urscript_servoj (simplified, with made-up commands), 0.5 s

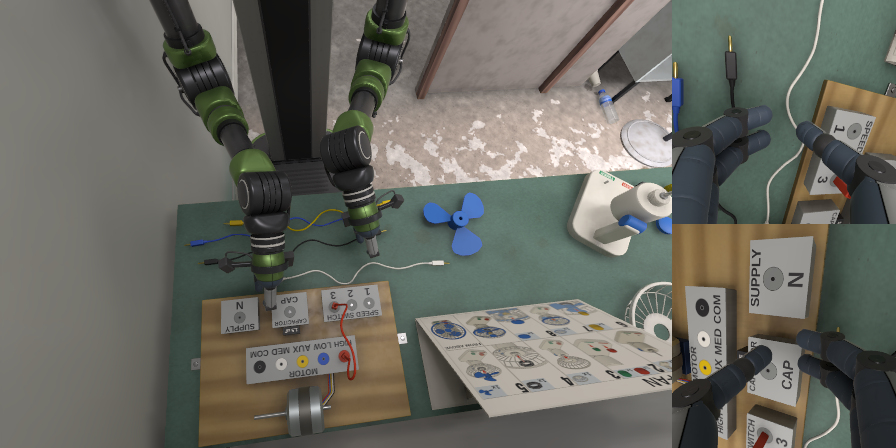R joints -21 7 101 153 53 14, 618 -101 92, 35 -19 -92, -94 -15 -32, 20, tips 0 -19 145, 12 19 147, -12 18 147. L joints -23 -3 113 145 65 31, 533 131 90, 26 18 -95, 95 13 28, 20, tips 0 19 146, 12 -18 147, -12 -18 147. Torso joints 614. Base. Camera 718 -8 776, -33 10 -94, 13 99 6
right: servoj([-0.3696, 0.1210, 1.7570, 2.6746, 0.9221, 0.2503])
right: rq_move(214)
right: set_thumb([0.000, -0.019, 0.145])
right: set_index([0.012, 0.019, 0.147])
right: set_middle([-0.012, 0.018, 0.147])
left: servoj([-0.4038, -0.0461, 1.9726, 2.5256, 1.1282, 0.5361])
left: rq_move(215)
left: set_thumb([0.000, 0.019, 0.146])
left: set_index([0.012, -0.018, 0.147])
left: set_middle([-0.012, -0.018, 0.147])
set_torso([0.614])
set_base([0.000, 0.000, 0.0000])

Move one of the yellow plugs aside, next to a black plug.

right: servoj([-0.3414, -0.0426, 1.9135, 2.6855, 1.0322, -0.1853])
right: set_thumb([0.000, -0.018, 0.145])
right: set_index([0.012, 0.018, 0.146])
left: servoj([-0.4449, -0.1153, 2.0188, 2.5086, 1.2388, 0.1736])
left: rq_move(214)
left: set_index([0.012, -0.019, 0.147])
set_base([0.000, 0.000, 0.0002])
